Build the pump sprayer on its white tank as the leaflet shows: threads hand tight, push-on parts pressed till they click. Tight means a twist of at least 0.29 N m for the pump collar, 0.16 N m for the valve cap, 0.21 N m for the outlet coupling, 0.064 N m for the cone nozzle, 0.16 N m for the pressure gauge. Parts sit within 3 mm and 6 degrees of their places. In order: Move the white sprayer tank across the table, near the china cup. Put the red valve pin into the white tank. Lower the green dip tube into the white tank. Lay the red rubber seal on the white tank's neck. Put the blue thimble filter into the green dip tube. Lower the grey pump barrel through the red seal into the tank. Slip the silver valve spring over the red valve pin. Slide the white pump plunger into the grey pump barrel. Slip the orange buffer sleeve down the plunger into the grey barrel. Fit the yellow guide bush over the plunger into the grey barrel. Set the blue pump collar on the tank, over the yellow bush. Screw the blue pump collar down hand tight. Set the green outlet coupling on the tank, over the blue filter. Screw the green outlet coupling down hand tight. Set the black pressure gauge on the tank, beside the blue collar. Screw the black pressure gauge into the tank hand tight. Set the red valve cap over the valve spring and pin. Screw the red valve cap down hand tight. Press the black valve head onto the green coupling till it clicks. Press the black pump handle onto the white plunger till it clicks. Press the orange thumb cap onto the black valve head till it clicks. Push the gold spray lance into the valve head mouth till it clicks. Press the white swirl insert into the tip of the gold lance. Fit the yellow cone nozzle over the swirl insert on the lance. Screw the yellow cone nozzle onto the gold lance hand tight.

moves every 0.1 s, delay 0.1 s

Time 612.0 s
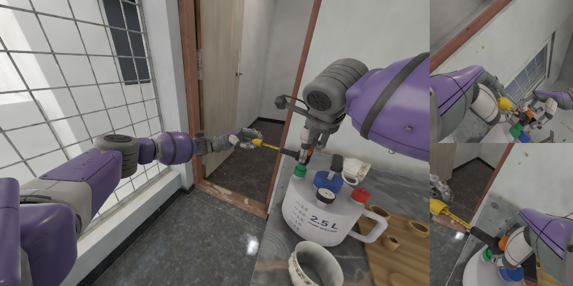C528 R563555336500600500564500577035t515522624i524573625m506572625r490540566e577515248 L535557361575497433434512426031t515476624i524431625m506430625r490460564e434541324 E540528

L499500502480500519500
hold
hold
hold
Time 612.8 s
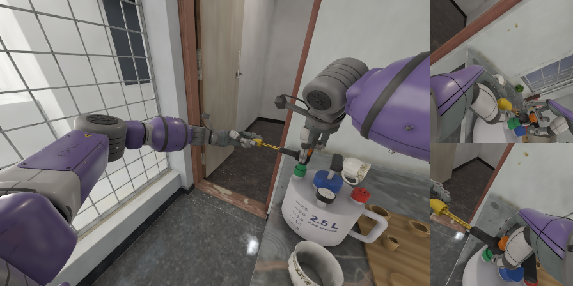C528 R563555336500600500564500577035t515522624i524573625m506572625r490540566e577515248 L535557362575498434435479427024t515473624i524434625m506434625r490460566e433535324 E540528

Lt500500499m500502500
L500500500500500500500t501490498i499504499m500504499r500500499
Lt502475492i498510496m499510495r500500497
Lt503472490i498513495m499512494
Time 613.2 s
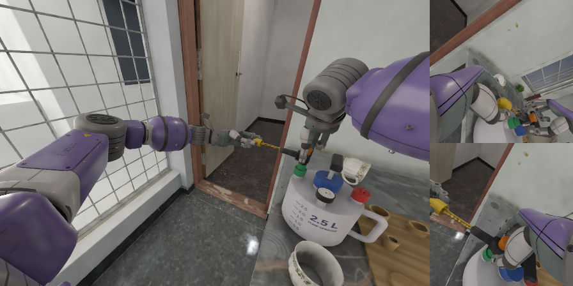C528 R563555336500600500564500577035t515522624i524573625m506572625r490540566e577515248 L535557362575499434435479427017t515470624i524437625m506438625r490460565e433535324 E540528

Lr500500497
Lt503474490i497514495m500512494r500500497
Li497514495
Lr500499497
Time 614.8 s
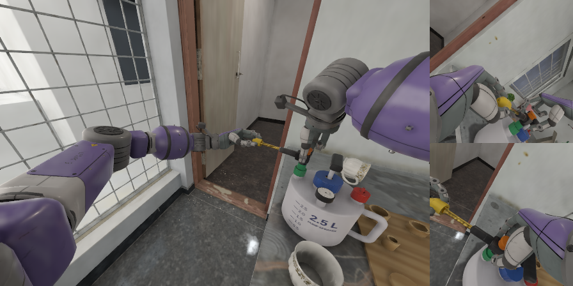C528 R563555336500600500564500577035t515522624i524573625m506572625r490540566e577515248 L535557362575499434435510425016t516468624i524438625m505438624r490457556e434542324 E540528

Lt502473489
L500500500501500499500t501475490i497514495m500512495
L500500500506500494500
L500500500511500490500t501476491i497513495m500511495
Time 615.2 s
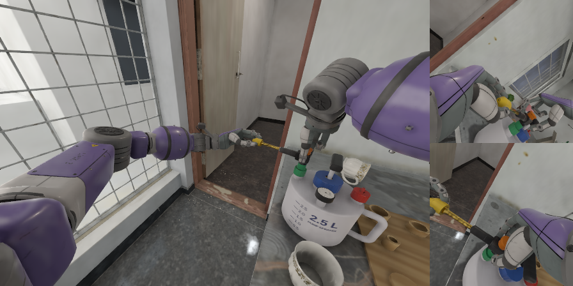C528 R563555336500600500564500577035t515522624i524573625m506572625r490540566e577515248 L535557362575499434435513425016t516469624i525438625m506438625r490457556e435542324 E540528

L500500500509500493500t501477491
L500500500
Lm500510496
L500500500500500499500
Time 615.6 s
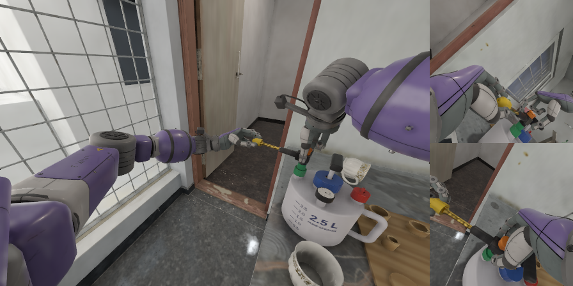C528 R563555336500600500564500577035t515522624i524573625m506572625r490540566e577515248 L535557362575499434436525427016t516469624i524437625m506438625r490457556e436545324 E540528

hold
hold
L500500500505500496500
L500500500509500492500
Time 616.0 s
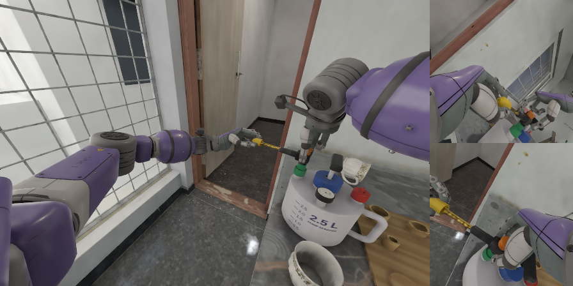C528 R563555336500600500564500577035t515522624i524573625m506572625r490540566e577515248 L535557362575499434437527427016t516469624i524437625m506438625r490457556e437546324 E540528

L500500500506500494500
L500500500t499476491m500511495
L500500500501500499500
hold
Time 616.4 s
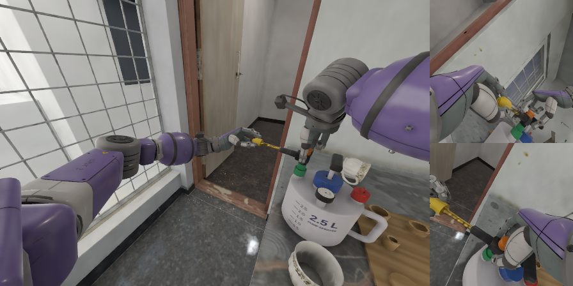C528 R563555336500600500564500577035t515522624i524573625m506572625r490540566e577515248 L535557362575498434439537430016t516469624i524437625m506438625r490457556e439548324 E540528

hold
L500500500504500496500
L500500500508500493500
L500500500506500495500
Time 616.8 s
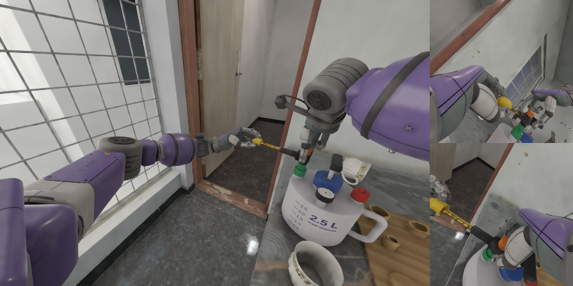C528 R563555336500600500564500577035t515522624i524573625m506572625r490540566e577515248 L535557362575498434441542431016t516469624i524437625m507438625r490457556e440549324 E540528

hold
hold
L500500500505500496500
L500500500508500492500
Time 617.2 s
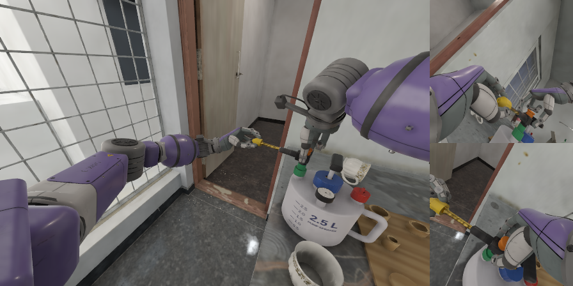C528 R563555336500600500564500577035t515522624i524573625m506572625r490540566e577515248 L535557362575499434443549434016t516469624i524437625m507438625r490457556e442551325 E540528

L500500500506500494500
hold
Lt497476491i498513496m499510496
hold
L500500500501500499500
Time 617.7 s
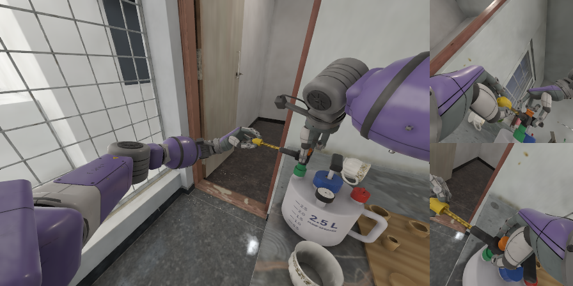C528 R563555336500600500564500577035t515522624i524573625m506572625r490540566e577515248 L535557362575499434446555437016t516468624i524437625m506438625r490457556e444552325 E540528

L500500500505500496500
L500500500508500493500t497478491
hold
L500500500502500498500
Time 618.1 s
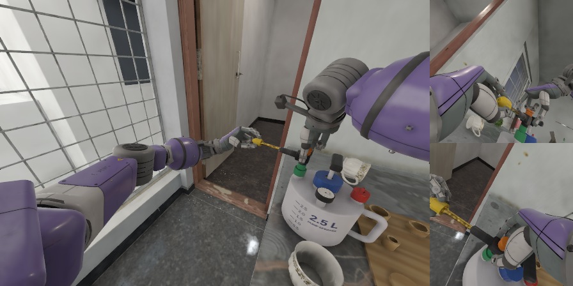C528 R563555336500600500564500577035t515522624i524573625m506572625r490540566e577515248 L535557362575499434449563441016t517468624i524437625m505439625r490457556e447554324 E540528

hold
hold
L500500500504500496500t496476491i497514495m500510495
L500500500508500492500
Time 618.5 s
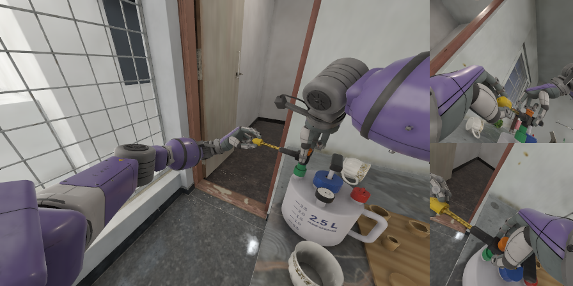C528 R563555336500600500564500577035t515522624i524573625m506572625r490540566e577515248 L535557362575499434450564442016t517468624i524437625m505439625r490457556e447554324 E540528

L500500500506500494500
hold
L499500499501500499500t494475490i499516494m501510495
hold
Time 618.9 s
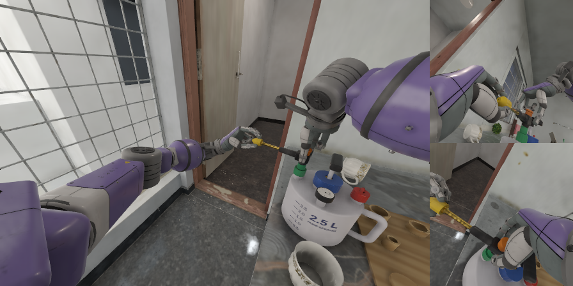C528 R563555336500600500564500577035t515522624i524573625m506572625r490540566e577515248 L535557362575498434455571446016t518468624i523436625m505439625r490457556e451556324 E540528

L500500500
hold
Lt492478491i497512496m500508496
Lt490483493i498509497m500506497
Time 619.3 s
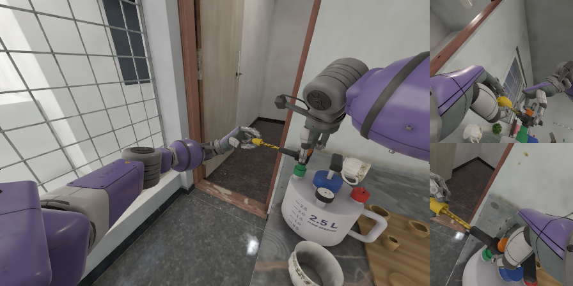C528 R563555336500600500564500577035t515522624i524573625m506572625r490540566e577515248 L535557362575498434454571446016t518468624i524436625m506439625r490457556e451556324 E540528

L500500500501500499500t491486495i498508498m500504498
Lt492489496i499507498m501504499
Lt493490497i499507498m501503499
Lt499492498
Lt501493498m500501499
hold
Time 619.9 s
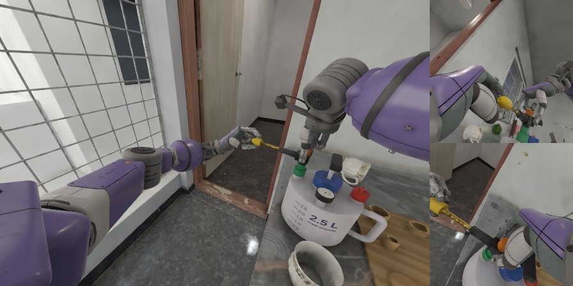C528 R563555336500600500564500577035t515522624i524573625m506572625r490540566e577515248 L535557362575498434455572447016t511468623i524436625m507439625r490457556e452556324 E540528

Lt502493498
Lt502494499m500501500
L500500499
hold
Lt502495499i499505499m500499500
Lr500500501
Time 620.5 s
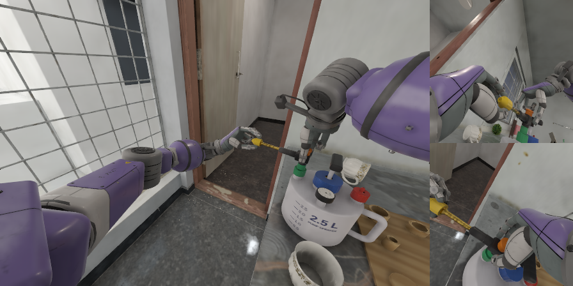C528 R563555336500600500564500577035t515522624i524573625m506572625r490540566e577515248 L535557362575498434455572447017t513469624i524436626m507438625r490457556e452556324 E540528

hold
R500500500500501500500t500505500i500495500m500495500 Lm500501500
R499500500500502500500t500511500i500489500m500489500
R499500500500503500500t500503500i500496500m500497500
R500500500500504500500t501510498i499496499m500496499r500500498 Lt503494499i499506498
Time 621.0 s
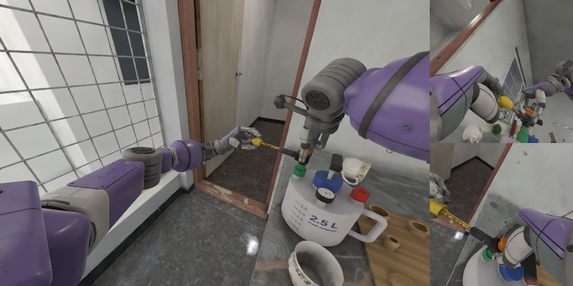C528 R563555336500600500566500575022t515528625i524565626m506565626r490540566e576515248 L535557362575498434455572447017t513469624i524436626m507438625r490457556e452556324 E540528

R500500500500503500500t502521493i498491497m500491496r500500497
Rt504533486i498484495m499485493r500500497
Rt504532486i498484495m499484493r500500497
Rt504532486i498483494m499483492r500500497
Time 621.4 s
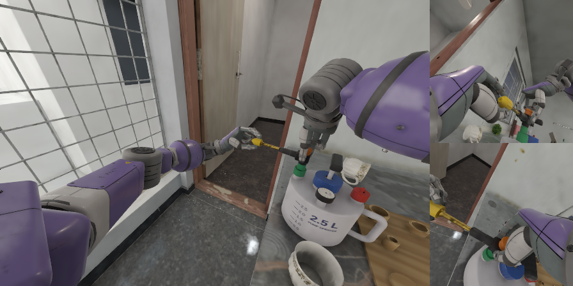C528 R563555336500600500568500573018t515532623i524564625m506565625r490540563e576515248 L535557362575498434455572447017t514469624i524436625m507439625r490457556e452556324 E540528

Rr500500497
Rr500500497 Lt503493498
Rr500501497 Li499507498r500500499
hold
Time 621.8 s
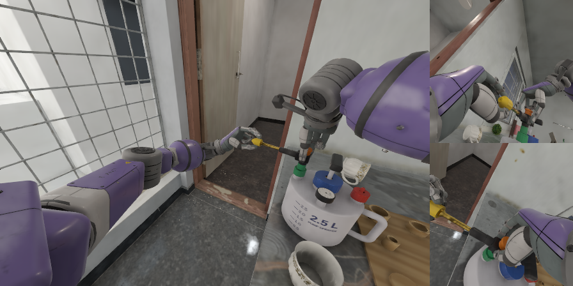C528 R563555336500600500568500574018t515532624i524564625m506565625r490540559e576515248 L535557362575498434455572447017t514469624i524436625m507439625r490457556e452556324 E540528

hold
R500499500499499501500r500501498 L499500499500499501500
R500499501499499502500 L499500498499498501500
R500499501499499502500 L499499498499498501500
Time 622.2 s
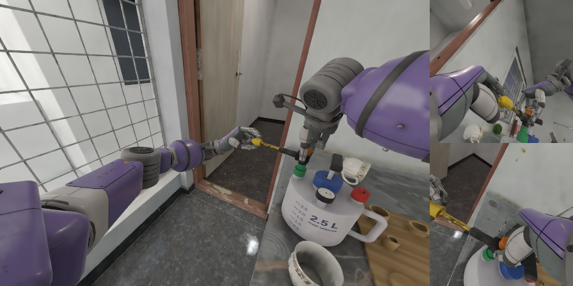C528 R563555336499600499567502574018t515531624i524564625m506565625r490542557e576515249 L535557361576498435455571446017t514469624i524436625m507439625r490457556e449556324 E540528

R500499501498499502500 L499499498499499502500
hold
R500499500499499501500
L500500500
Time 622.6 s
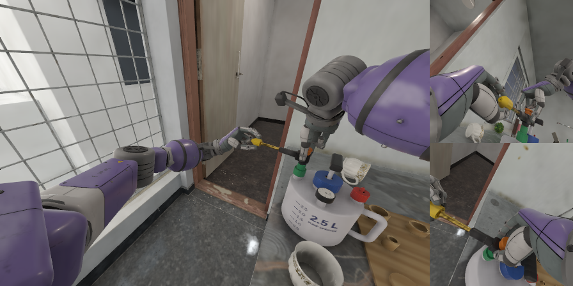C528 R563555336497600497566505575018t515531624i524564625m506565625r490542556e575515249 L534557361577499436455570445017t514469624i524436625m507439625r490457556e447555324 E540528

Lt503493499i498506499m499502499
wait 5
R500498500
hold
hold
Rt504525491i498487496m500487495r500501500 Lt502494498i499505498m501500500
Rt501509498i499496499m500495499 Lt501498500i500502500m501500500
Rt500499500i500501500m500501500r500499500 Lt500501500i500499500m500499500
R500499500500499500500t500499500i500501500r500499500 Lt500501500i500499500m499499500
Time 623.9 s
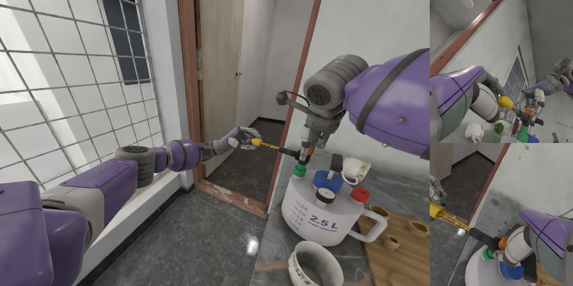C528 R563555336496600496566505575019t515531624i523564625m507565625r490543556e575515249 L534557361577499436455570445018t515470624i524435626m506439624r490457556e447555324 E540528

Rt500499500i500502500m500502500 Lt500502500i500498500m499498500
Rt500499500i500502500m500502500 Lt500502500i500497500m500497500
Rt500494500i500505500m500506500r500500501 Lt500506500i500494500m500493500r500501502
Rt500491500i500506500m500506500r500499505 Lt501507500i500494500m500491501r500501505
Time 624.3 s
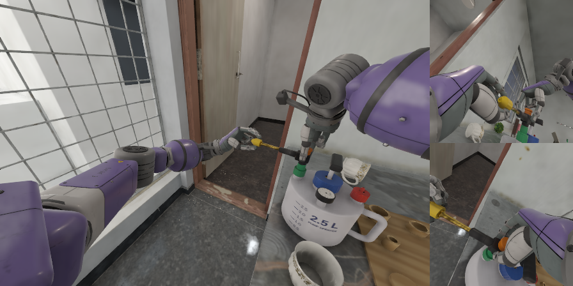C528 R563554336496600497565505576025t515528624i524567625m506568625r490542556e575515249 L534557361577499436454570445023t514473624i524432626m506437624r490457556e447555324 E540528

Rt500493500m500504500r500499505 Lm500493501r500501505
Rr500499506 Lr500501506
Rr500499505 Li500500499m501498500r500501505
Lr500501504
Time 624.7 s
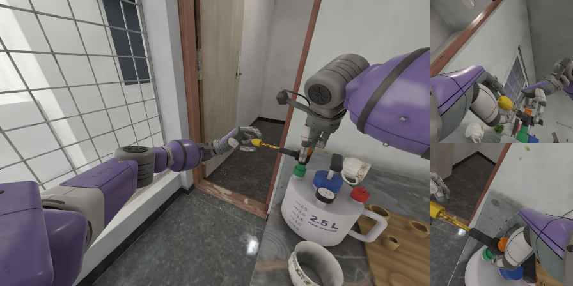C528 R563554336496600497565505576037t514521624i524573625m506573625r490541562e575515249 L534557361577499436454570445036t515479624i524427626m506429625r490459561e447555324 E540528

R500501500r500500502
Rr500500501 Lr500500501
hold
hold
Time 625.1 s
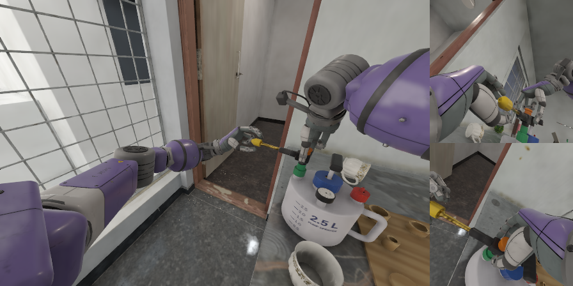C528 R563555336496600496565505576038t514520624i524573625m506573625r490540566e575516249 L534557361577499436455570445037t515479624i524428625m507428625r490460565e447555324 E540528

R500494500t501494500i500506500m500506500 L495500504t500506500i500494500m500494500
R500488500 L490500508t500507500i500493500m500493500
R499480500i500505500m500505500 L484499512
R499475499t500498500 L480497514
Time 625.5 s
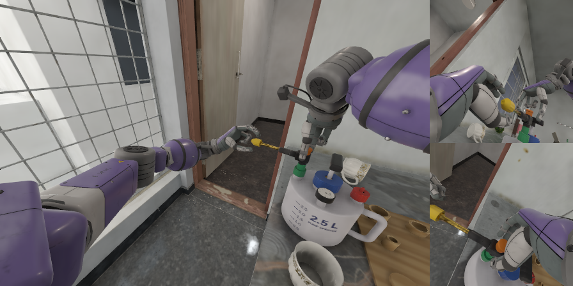C528 R563550336496600496565505576049t515515624i524578625m506579625r490540566e574513249 L530557364577499436454570445049t515485624i524421625m507421625r490460565e448555324 E540528

R498472497 L477492510e492492500
R495475494 L478488503e482489499
R489478487 L481486499e479490498
R485483482 L486488497e481492498
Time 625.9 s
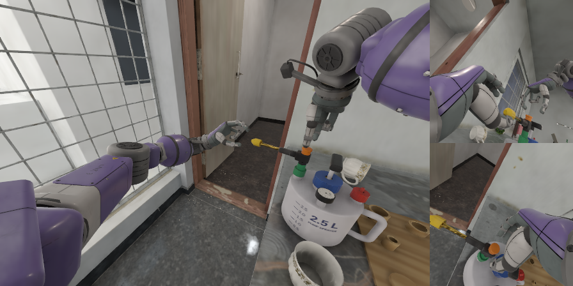C528 R561540334496600497565505576050t515514624i524579625m506579625r490540566e573509248 L522554367577499436455570445050t515486624i524421625m507421625r490460565e444553324 E540528

R487488484e504488491 L493493497
R490493488 L498498499
R495496494
R499499498
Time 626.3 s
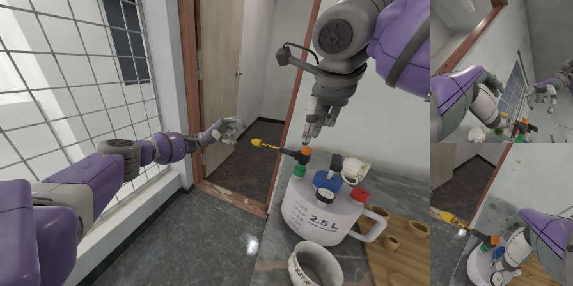C528 R556535328497600497565505576050t515514624i524579625m506579625r490540566e575504245 L519551366577499436455570445050t515486624i524421625m507421625r490460565e439550324 E540528

hold
hold
hold
hold
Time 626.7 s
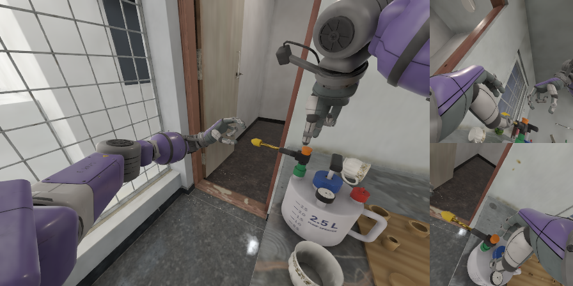C528 R556535328496600496565505576050t515514624i524579625m506579625r490540566e575504245 L519551366577499436455570445050t515486624i524421625m507421625r490460565e439550324 E540528

hold
hold
hold
hold
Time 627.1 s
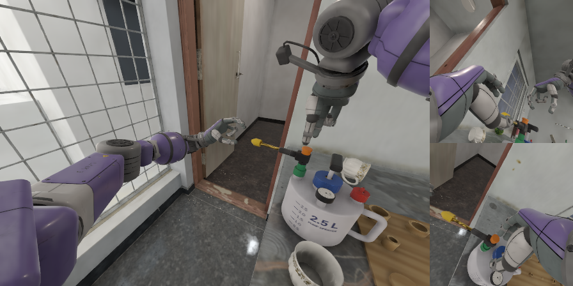C528 R556535328496600496565505576050t515514624i524579625m506579625r490540566e575504245 L519551366577499436455570445050t515486624i524421625m507421625r490460565e439550324 E540528

done
